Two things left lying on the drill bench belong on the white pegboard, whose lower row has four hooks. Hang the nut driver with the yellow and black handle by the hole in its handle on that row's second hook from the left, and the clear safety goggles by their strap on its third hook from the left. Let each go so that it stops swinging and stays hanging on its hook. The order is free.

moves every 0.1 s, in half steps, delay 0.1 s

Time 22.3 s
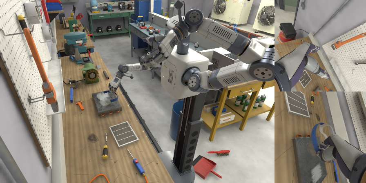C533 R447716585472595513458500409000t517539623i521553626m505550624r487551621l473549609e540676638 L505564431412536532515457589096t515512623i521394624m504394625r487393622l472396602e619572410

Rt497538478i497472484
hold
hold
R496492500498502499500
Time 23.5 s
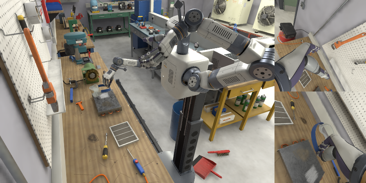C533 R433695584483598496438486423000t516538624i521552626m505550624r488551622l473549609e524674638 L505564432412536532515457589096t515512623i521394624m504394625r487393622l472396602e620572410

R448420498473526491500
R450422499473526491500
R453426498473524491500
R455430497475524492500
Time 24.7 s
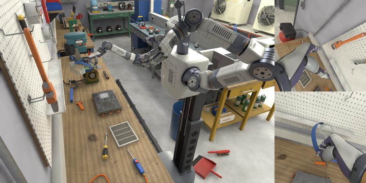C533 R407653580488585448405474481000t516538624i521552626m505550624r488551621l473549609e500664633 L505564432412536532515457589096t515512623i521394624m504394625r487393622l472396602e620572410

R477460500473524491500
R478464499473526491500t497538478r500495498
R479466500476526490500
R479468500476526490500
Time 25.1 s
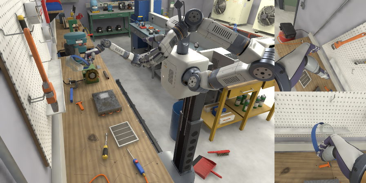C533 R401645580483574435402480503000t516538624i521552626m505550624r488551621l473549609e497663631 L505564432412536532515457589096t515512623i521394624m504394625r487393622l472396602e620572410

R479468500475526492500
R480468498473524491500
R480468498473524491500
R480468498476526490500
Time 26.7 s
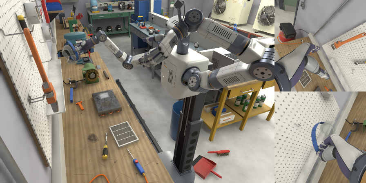C533 R383616578442527423432536563000t516538624i521552626m505550624r487551621l473549609e478659614 L505564432412536532515457589096t515512623i521394624m504394625r487393622l472396602e620572410

R480466495476526490500
R481466493474526489500
R482466494473524491500
R481468493473524491500
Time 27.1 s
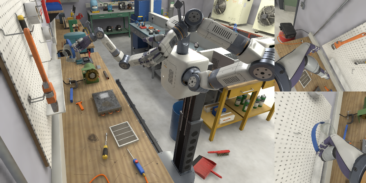C533 R378609577430517431447553566000t516538624i521552626m505550624r487551621l473549609e471654606 L505564432412536532515457589096t515512623i521394624m504394625r487393622l472396602e620572410

R478468494476524490500
R467468490480522491500
R455468486483518493500
R444472477490510497500
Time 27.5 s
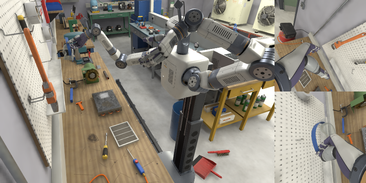C533 R372601575421511440462568563000t516538624i521552626m505550624r487551621l473549609e465647597 L505564432412536532515457589096t515512623i521394624m504394625r487393622l472396602e620572410

R440476476496504500500
R451482481
R469490489
R486496496
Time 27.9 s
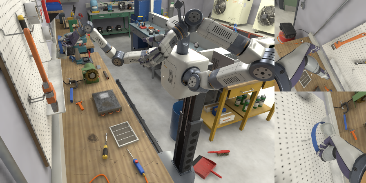C533 R361597571419510442465570562000t516538624i521552626m505550624r487551621l473549609e461639590 L505564431412536532515457589096t515512623i521394624m504394625r487393622l472396602e620572410

R497498501
hold
hold
R495500497502500497500
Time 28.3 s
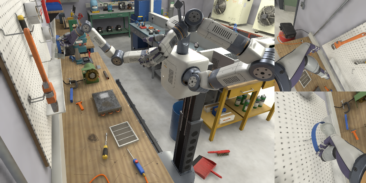C533 R360597571419510442464570562000t516538624i521552626m505550624r487551621l473549609e461638589 L505564432412536532515457589096t515512623i521394624m504394625r487393622l472396602e620572410

R489498496502498492500
R478494494504496486500
R467494493506494482500
R459494488505494484500
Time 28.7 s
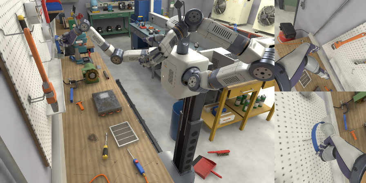C533 R357596570421517441469571563000t516538624i521552626m505550624r487551621l473549609e459629586 L505564432412536532515457589096t515512623i521394624m504394625r487393622l472396602e620572410

R452496484503496488500
R451498481
R457502482
R469510486
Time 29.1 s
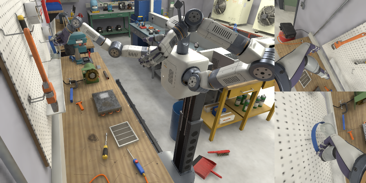C533 R347596566424524439472572563000t516538624i521552626m505550624r487551621l473549609e459614579 L505564432412536532515457589096t515512623i521394624m504394625r487393622l472396602e620572410

R479516492
R489522498
R496526500
R499524502
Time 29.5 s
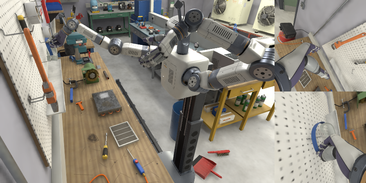C533 R343600565424524439472572563000t516538624i521552626m505550624r487551621l473549609e458614577 L505564432412536532515457589096t515512623i521394624m504394625r487393622l472396602e620572410

R500520500
R500514500
R502508501
R502504501
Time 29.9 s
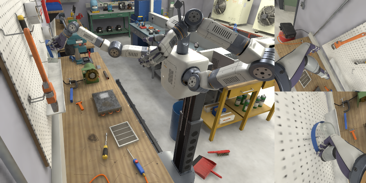C533 R343603565424523439472572563000t516538624i521552626m505550624r487551621l473549609e458617578 L505564432412536532515457589096t515512623i521394624m504394625r487393622l472396602e620572410

hold
hold
Rt497530486i497479490m500492496r501495498
R502500501t498511496i499493497m500497498r500498499
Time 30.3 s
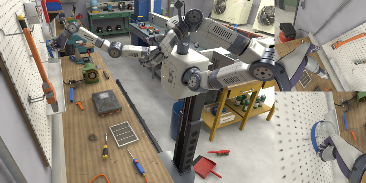C533 R343604565424524439472572563000t516538624i521552626m505550624r487552621l473549609e458618578 L505564432412536532515457589096t515512623i521394624m504394625r487393622l472396602e620572410

Rt500499500i500501500m500501500r500501500l500501500
R503500502t500497500i500503500m500503500r500503500l500504500
Rt499496500i500505500m500505500r500505500l500505500
R502498504t499485499i501519499m500518500r500520500l499523500
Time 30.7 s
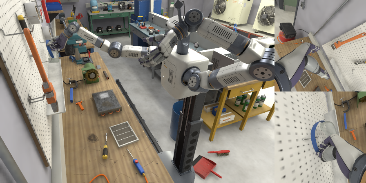C533 R344604565424524439472572563004t516534624i522554626m505552624r487553621l473551609e458619579 L505564432412536532515457589096t515512623i521394624m504394625r487393622l472396602e620572410

R504498505t499474499i499525499m500529501r500529500l500530500
R508498507t500475500i499528500r501525501l500530500
R513496510i499519500m499519500r501514500l499519499
R523494516m499510500r500509500l500509499
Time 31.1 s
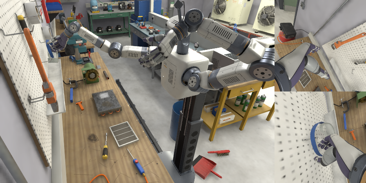C533 R345603566424524440472572563056t515510624i521582626m505579625r487581622l472584610e458620580 L505564432412536532515457589096t515512623i521394624m504394625r487393622l472396602e620572410

R540490526i500503500l501504499
R556492535l501501500e506548545
R570494538l500501500e512554555
R576502540
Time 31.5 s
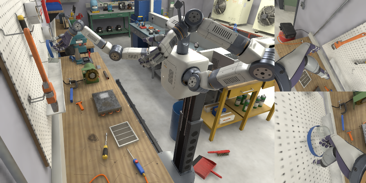C533 R354602572424524440472572563067t515506624i521588626m504587625r487588622l473589609e460630588 L505564431412536532515457589096t515512623i521394624m504394625r487393622l472396602e620572410

R576516537
R571532532
R560540524
R547542518
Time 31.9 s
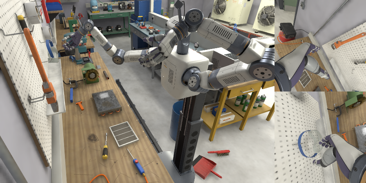C533 R370606580424523440472572563067t515506624i521587626m504587625r487588622l472590609e464644598 L505564432412536532515457589096t515512623i521394624m504394625r487393622l472396602e620572410

R531532511
R518520506
R510508503
hold
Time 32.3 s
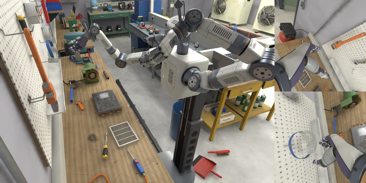C533 R376612582424523440472572563067t515506624i521587626m504587625r487588622l472590609e467650601 L505564432412536532515457589096t515512623i521394624m504394625r487393622l472396602e620572410

R500500500
hold
B500501501
B500507512
B499518529
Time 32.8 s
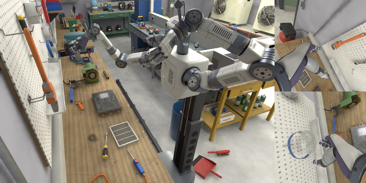C533 R375612581424523439472572563067t515506624i521587626m504587625r487588622l472590609e467650599 L506564431412536531514457589096t515512623i521394624m504394625r487393622l472396602e621572409

B500527544
B501531549
B501527543
B502517527
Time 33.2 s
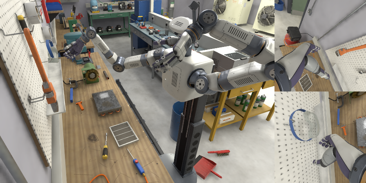C533 R374612544433524430464572559067t515506624i521587626m504587625r487588622l472590609e462650573 L522564412409536520503457590096t515512623i521394624m504394625r487393622l472396602e640572405

hold
hold
hold
hold
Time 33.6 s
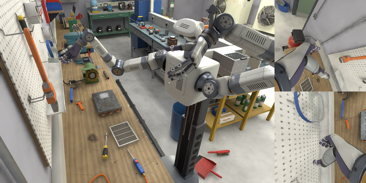C533 R374612536434524428463572558067t515506624i521587626m504587625r487588622l472590609e462650570 L526564408408536518501457590096t515512623i521394624m504394625r487393622l472396602e642572404

hold
hold
hold
hold
